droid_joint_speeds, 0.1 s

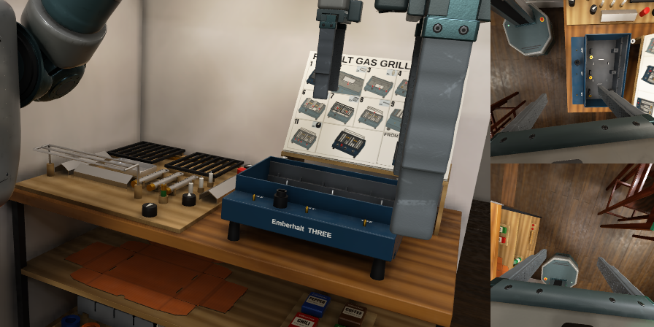R joints 117 19 -98 73 -66 98 -126, 668 -96 361, 0 0 -100, 0 -100 0, 128. L joints 138 -14 117 98 45 76 113, 526 460 362, 0 0 -100, 1 100 0, 128. Torso joints 664. Base. Camera 644 -469 468, -26 92 -27, 95 29 8

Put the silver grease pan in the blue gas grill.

[0.00, -0.01, 0.00, -0.02, 0.00, 0.00, -0.01, 0.00, 0.25, 0.17, -0.17, 0.41, -0.18, -0.25, -0.48, 0.00, -0.002, 0.000, 0.000, 0.00]
